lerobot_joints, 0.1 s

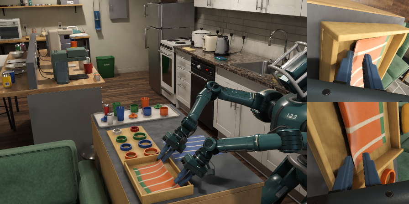R joints 108 20 -122 76 -107 43 -23, 689 -110 47, 69 8 -72, 72 3 69, 18. L joints 107 20 -119 77 -109 46 -18, 681 98 41, 68 -6 -73, 73 3 68, 18. Torso joints 267. Base. Camera 1114 1222 811, -26 -91 -32, -96 29 -2
{"right_j1.pos": 108.2, "right_j2.pos": 20.5, "right_j3.pos": -121.5, "right_j4.pos": 75.6, "right_j5.pos": -107.1, "right_j6.pos": 42.8, "right_j7.pos": -23.4, "right_grip.pos": 16, "left_j1.pos": 106.7, "left_j2.pos": 19.8, "left_j3.pos": -119.2, "left_j4.pos": 76.6, "left_j5.pos": -109.4, "left_j6.pos": 46.1, "left_j7.pos": -18.0, "left_grip.pos": 16, "t1.pos": 267.0, "forward.pos": 0.0, "left.pos": 0.0, "turn_left.pos": 0.0}

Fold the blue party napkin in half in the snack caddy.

{"right_j1.pos": 108.4, "right_j2.pos": 20.7, "right_j3.pos": -121.5, "right_j4.pos": 76.1, "right_j5.pos": -107.1, "right_j6.pos": 43.1, "right_j7.pos": -23.2, "right_grip.pos": 16, "left_j1.pos": 107.3, "left_j2.pos": 19.8, "left_j3.pos": -119.7, "left_j4.pos": 77.1, "left_j5.pos": -109.2, "left_j6.pos": 46.0, "left_j7.pos": -17.6, "left_grip.pos": 16, "t1.pos": 267.0, "forward.pos": 0.0, "left.pos": -0.1, "turn_left.pos": 0.0}
